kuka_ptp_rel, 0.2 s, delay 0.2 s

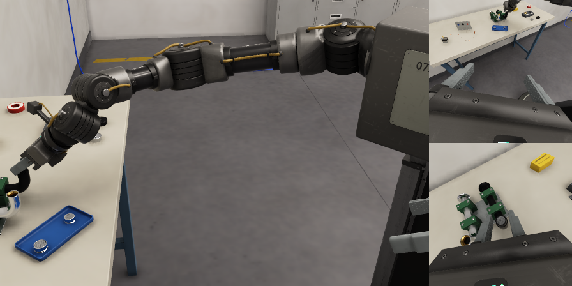R joints 67 60 -59 55 -45 -51 -62, 631 -774 103, 37 -69 -62, -88 -47 -1, 34. L joints 90 42 -68 117 -51 9 -96, 512 55 297, 18 -82 -54, -98 -10 -18, 110. Torso joints 731. Camera 1054 146 717, -67 -53 -52, -63 78 1

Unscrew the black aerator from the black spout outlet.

R: PTP_REL {A1 2.51, A2 -4.80, A3 -0.31, A4 -10.03, A5 6.76, A6 -1.67, A7 -3.77}
R: GRIP(0.0)
L: PTP_REL {A1 0.07, A2 -0.07, A3 0.00, A4 0.07, A5 -0.05, A6 -0.09, A7 0.12}
